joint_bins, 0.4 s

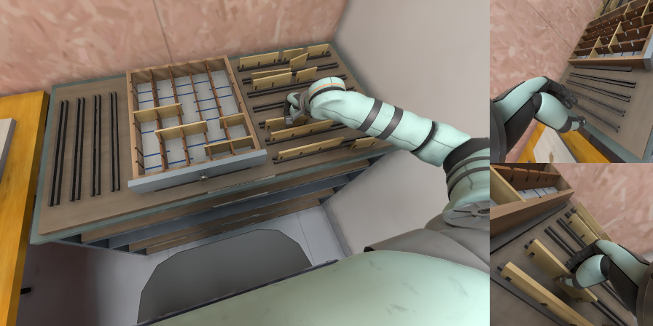R joints 28 60 -35 115 53 -79 78, 484 -280 67, 0 0 -100, 100 -4 0, 5, tips 13 30 105, 18 47 106, 3 47 106. L joints 34 119 -45 123 119 -29 0, 403 390 227, 0 0 -100, -90 43 0, 25, tips 13 -20 104, 18 -58 105, 3 -58 105. Torso joints 243. Base. Camera 123 -19 588, 42 -15 -89, -27 -96 4

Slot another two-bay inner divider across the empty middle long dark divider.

128 128 128 127 127 129 128 0 130 139 124 127 122 125 128 125 126 128 128 128 128 128 128 128 81 128 128 128 128 128 128 128 128 128 128 128 128 128
